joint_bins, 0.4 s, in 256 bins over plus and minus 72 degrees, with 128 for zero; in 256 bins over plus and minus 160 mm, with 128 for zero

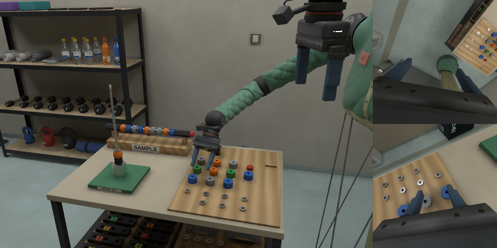R joints 38 46 -62 108 -122 43 -6, 734 -101 870, 38 60 -71, 85 -53 0, 58. L joints 142 76 -124 122 108 -98 44, 573 445 1343, 0 0 -100, 0 -100 0, 110. Torso joints 811. Base. Camera 861 1014 1503, -6 -93 -37, -100 7 -2

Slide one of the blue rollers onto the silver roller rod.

119 129 126 140 112 129 139 136 128 128 128 128 128 128 128 255 128 128 128 128
